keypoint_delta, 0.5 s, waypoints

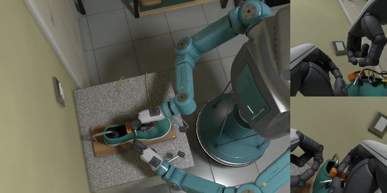R -50 1276 291, -48 82 -31, -86 -50 0, 4, tips 17 33 106, 18 60 108, 6 44 74. L -60 1290 250, -64 36 68, 45 89 -5, 0, tips 18 -39 106, 19 -51 108, 7 -44 64. Base. Camera 1400, -1 95 32, 100 2 0

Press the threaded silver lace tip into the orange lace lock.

R500500500504502500496498500t500500500i499500500m500499500 L497502497513501511505496507t500506501i499491500m500503508
